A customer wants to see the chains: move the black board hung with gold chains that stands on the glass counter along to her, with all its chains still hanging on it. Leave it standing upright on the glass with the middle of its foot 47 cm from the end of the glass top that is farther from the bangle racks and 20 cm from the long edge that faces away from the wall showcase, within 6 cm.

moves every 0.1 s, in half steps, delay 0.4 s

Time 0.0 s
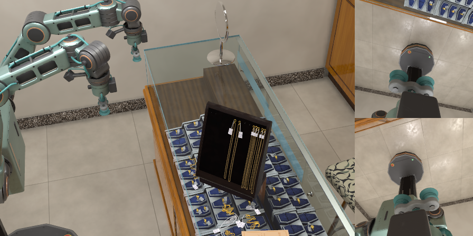C542 R433745536501600500521500402040e359712522 L450763631499600500521500402040e367726627

hold
R510508497498498497500
R526520489497494490500
R548536479494488482500
R565550468493484476500
R576558464491482473500
R581562464492480470500
R580562466491480468500
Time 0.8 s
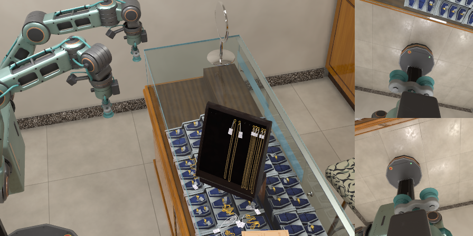C542 R437748535506600498524497403040e360712519 L450763631499600500521500402040e367726627

R580560466491480468500
R582560465491480468500
R581562464491480468500
R581562464491480468500
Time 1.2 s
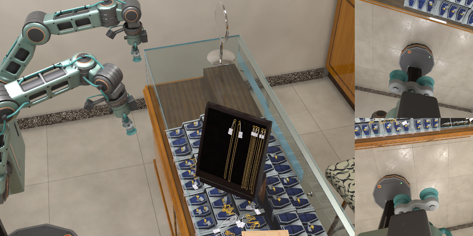C542 R452759528524597494534486407040e369713505 L450763630499600500521500402040e367726627

R580562466491480468500
R582564465491480468500
R582562465489480469500
R582562465489480469500
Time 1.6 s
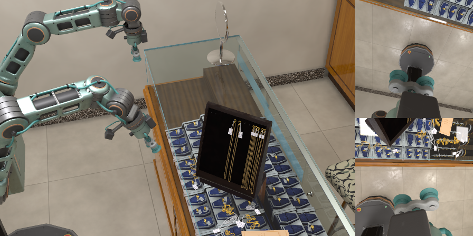C542 R472774519549587493543469416040e377717495 L450763631499600500521500402040e367726627

R582562465491480468500
R582564465491480468500
R582564465491480468500e559562465
R583562467491480468500
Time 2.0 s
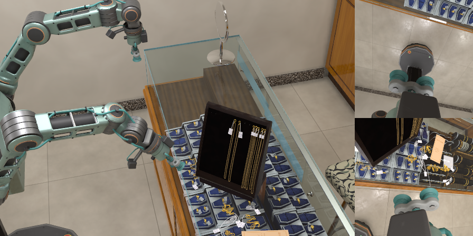C542 R490788512568573495546452425040e386723488 L450763631499600500521500402040e367726627

R583562467491480468500
R582560470491480468500
R580558471492480470500
R567548479494484478500
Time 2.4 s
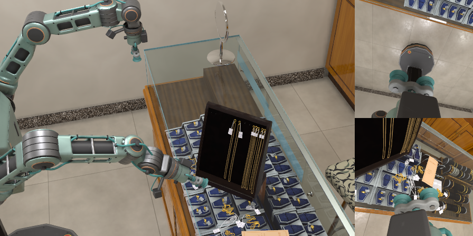C542 R509802505583556502544437436040e399734482 L450763631499600500521500402040e367726627

R548534488496492489500
R528518497
R510506501
hold
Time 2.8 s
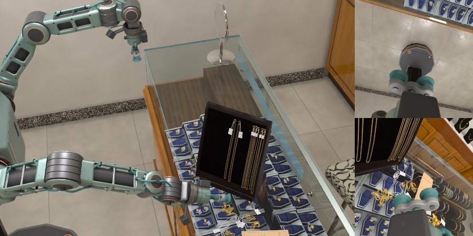C542 R526815498592538511537424446040e411752478 L450763631499600500521500402040e367726627

hold
R501500502
R511506514499500498500
R518510531
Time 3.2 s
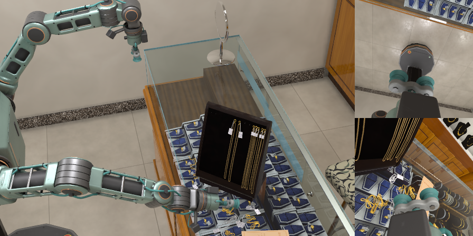C542 R532818498593535512536422448040e416760480 L450763631499600500521500402040e367726627

R523514547
R525512555502500499500
R521508551
R514504538
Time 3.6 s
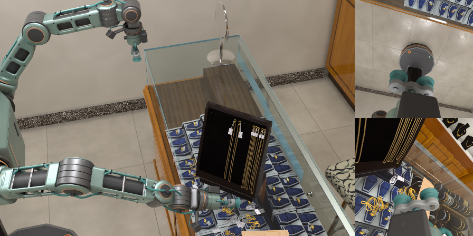C542 R533819500593534512535422449040e417761481 L450763630499600500521500402040e367726627

R510500533500498500500
R509498532500496500500
R509498532500494500500
R508500537500492500500
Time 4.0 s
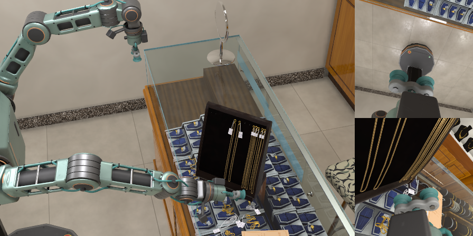C542 R538821510593534513535422448040e421766489 L450763631499600500521500402040e367726627

R510502545500492500500
R513502553500490500500e509522523
R514500564500488500500e509526527
R514500571500486500500e510530533
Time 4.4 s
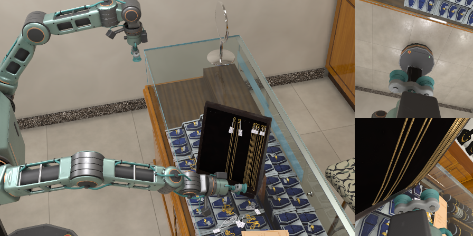C542 R540821517593534516537422449040e423768494 L450763630499600500521500402040e367726627

R510500576500486500500
R505500576500486500500
R504500577499486498500
R500500570499486498500
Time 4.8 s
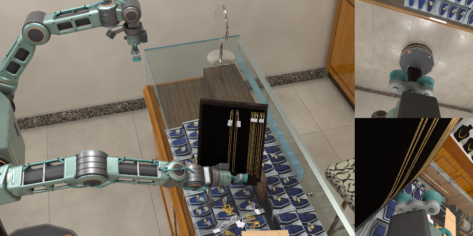C542 R543821529591534524541422453040e425773499 L450763630499600500521500402040e367726627

R498500555500488500500
R497500541502492499500
R499500522
hold
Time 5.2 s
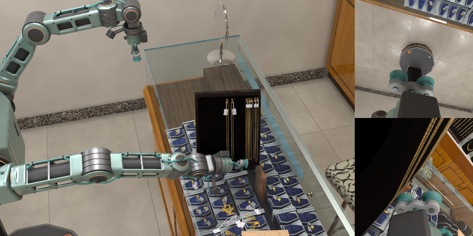C542 R545821546588534533546422458040e426779508 L450763631499600500521500402040e367726627

hold
hold
hold
hold
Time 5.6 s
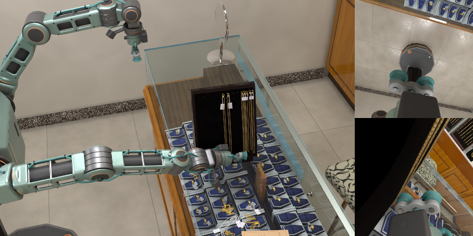C542 R544821553587533538547422460040e427782512 L450763631499600500521500402040e367726627

R498500501
R499500498500498500500
R500500493501492502500
R499500487498486501500
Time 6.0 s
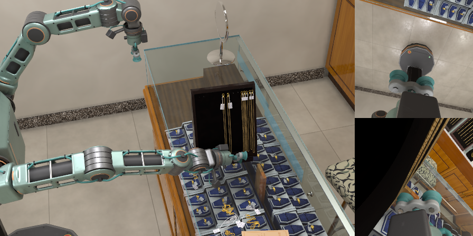C542 R544821553587533538547422460040e427782512 L450763631499600500521500402040e367726627

R493500483498482501500
R486498485500480500500
R483498491500480500500
R482498497500482500500
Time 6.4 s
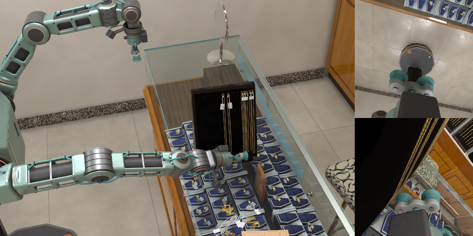C542 R544821552585534541550422462040e427783511 L450763631499600500521500402040e367726627

R480500505500486500500
R482500508501492502500
R485500518501496502500
R488498526500498500500
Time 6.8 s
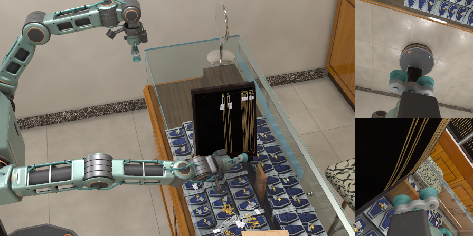C542 R541821550578534552555422470040e427783506 L450763630499600500521500402040e367726627

R491498531
R490500534
R488502542
R484502551
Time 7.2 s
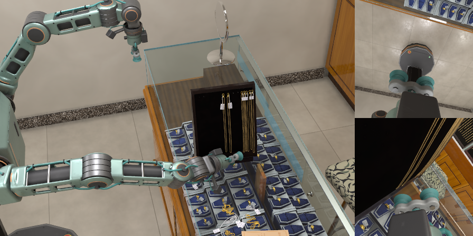C542 R538821553575534557557422473040e427781504 L450763630499600500521500402040e367727627

R482502560
R481500570
R480500572e494494534
R478500573
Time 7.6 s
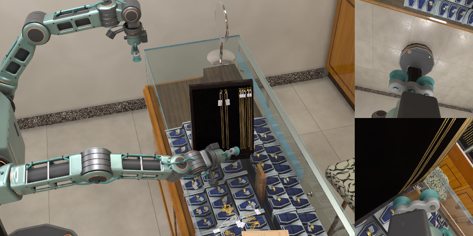C542 R535821560575534557557422473040e426778507 L450763630499600500521500402040e367726627

R478502573
R478502573
R478502573
R478502573
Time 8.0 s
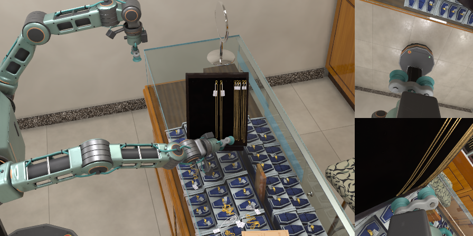C542 R531821575575534557557422473040e425776514 L450763631499600500521500402040e367726627

R478502573
R480500572
R481500570
R480500565
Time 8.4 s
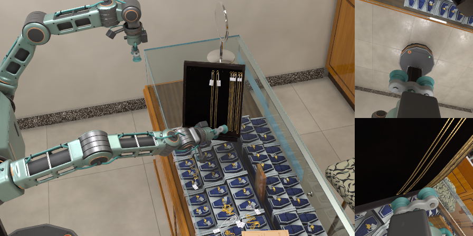C542 R527821590574534557557422473040e423776524 L450763631499600500521500402040e367727627

R486502550
R491502536
hold
R499500505
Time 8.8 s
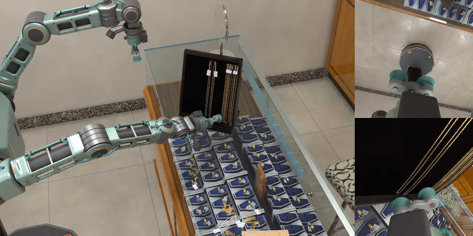C542 R523822605575535557557422473040e421778534 L450763631499600500521500402040e367727627

hold
hold
hold
hold
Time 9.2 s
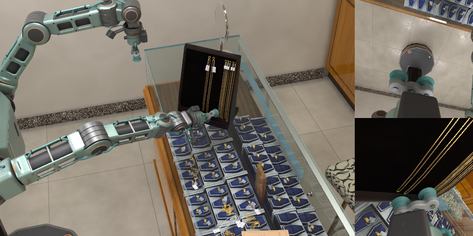C542 R521822611574535557557422473040e419781539 L450763631499600500521500402040e367727627

hold
R495498480 L510510494499496494500
R488494456e507452456 L523520484496492486500
R487488431e505440439 L535530472495488480500
R488484414e503440431 L544538465494486474500
R492482405 L552542462493484472500
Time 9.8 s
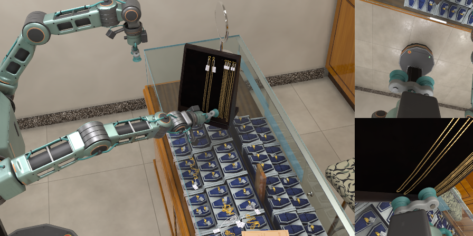C542 R520822611574534557557422473040e419781540 L450763630500600500521500402040e367727627

R495480405 L555544463492482470500
R499482405 L555546463492482467500
R499480405 L552546462492482467500
R501480404 L552546462492482470500
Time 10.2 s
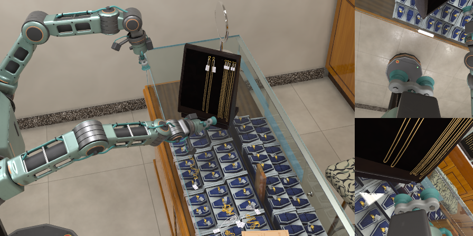C542 R518819595575534557556422473040e420768527 L459770624517599497530492405040e367726627

R501480404e492478428 L555546463491482468500
R502480406 L555546463492482467500
R502480413 L555546463493482469500
R500484430 L555546463492482467500
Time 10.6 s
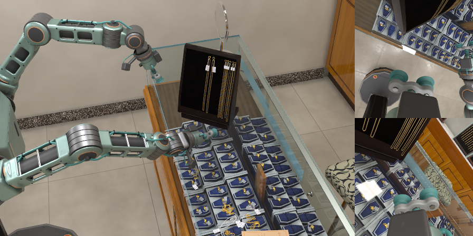C542 R517815574575534557556422473040e419759512 L471781616539592495539478411040e369728627

R502490452 L555546463492484467500
R502494476 L555548463492484467500
L556548465492482467500
L556548465492482467500
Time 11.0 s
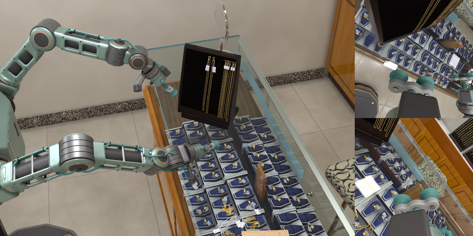C542 R518811553575534557557422472040e417754497 L483791608560580497544464418040e374732624

L556546465493482469500
L557546464493482469500
L557546464492484467500e545588471
L556544469492484467500e546600480
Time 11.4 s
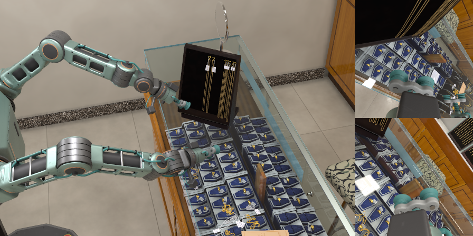C542 R518810549575534557557422473040e416753493 L495802600577564501544448427040e382741619

L553542476493484472500e540608477
L544534483496488481500e528600476
L533524492498494489500e518578483
L517512497e509544492
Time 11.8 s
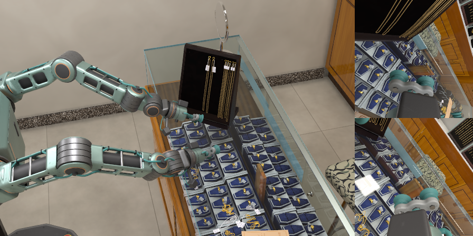C542 R518810549575534557557422473040e416753493 L508811592589545509539435435040e391758611

hold
hold
hold
L503510517
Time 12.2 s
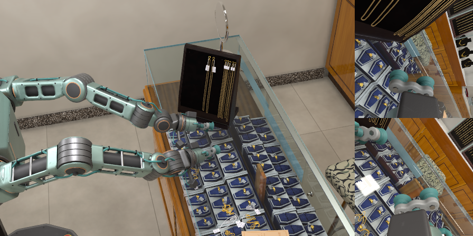C542 R518810549575534557557422473040e416753493 L517818589593534514536428440040e398778606

L506518534500502500500e509504534
L510518548
L509514555500504500500
L508508549
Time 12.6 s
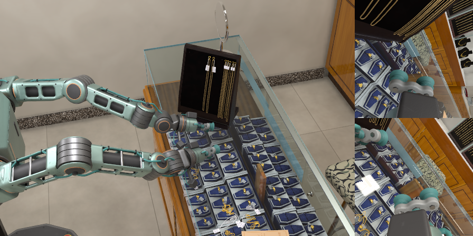C542 R518810549575534557557422473040e416753493 L517818589593534514535428440040e398780606

L504502537
L503500533
L505500532500498500500
L504500535
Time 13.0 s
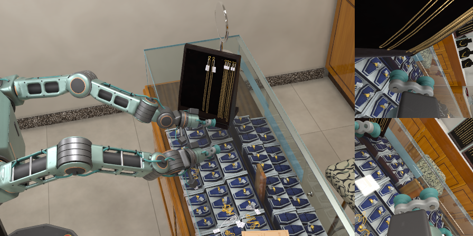C542 R518810549575535557557422473040e416753493 L519822600593534513534428439040e400780614

L504500542500496500500
L505500551500496500500
L505502560500496500500
L505502567500496500500
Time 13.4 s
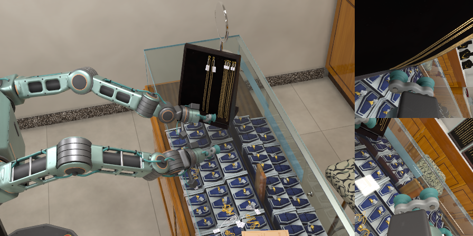C542 R518810549575534557557422473040e416753493 L520822606593534513534428440040e400780619

R500500500 L504502570500496500500
L502502559500496500500
L500502544
L500502523
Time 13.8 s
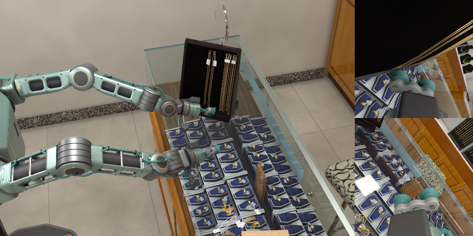C542 R518810549575534557557422473040e416753493 L521822617593534515536428441040e400780624

hold
hold
hold
R499500503
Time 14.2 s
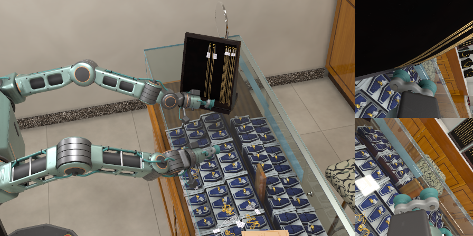C542 R518810549575534557557422473040e416753493 L521822628592534518537428441040e400779630

hold
hold
hold
L500500500
L491496485
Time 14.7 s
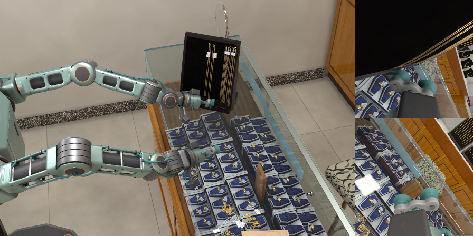C542 R518810549575534557557422473040e416753493 L521822629592534517537428441040e400779631

L477490465
L454476450
L437462444
L429454451
L431452462
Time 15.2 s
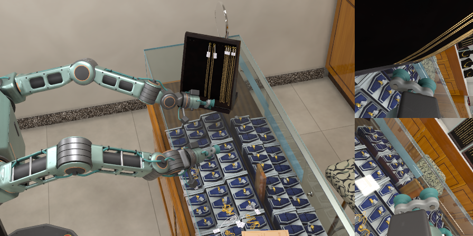C542 R518810549575535557557422473040e416753493 L520822627592534518537428442040e400778631

L444460475
L459472482
L481486491
L495496496
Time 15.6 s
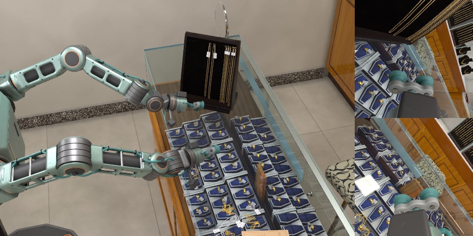C542 R518810549575534557557422473040e416753493 L506814616593533517537428441040e395762631

hold
hold
hold
hold
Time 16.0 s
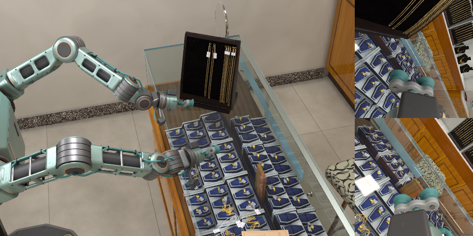C542 R518810549575534557557422473040e416753493 L499809612592534517537428441040e390753632

hold
hold
hold
hold
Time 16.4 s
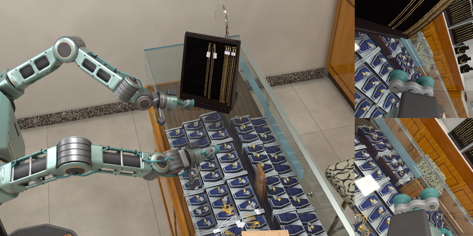C542 R518810549575534557557422473040e416753493 L499809612592534518537428441040e390753632

hold
hold
hold
hold
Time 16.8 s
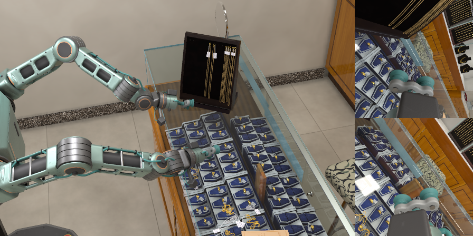C542 R518810549575534557557422473040e416753493 L499809612592534518537428441040e390753632

done
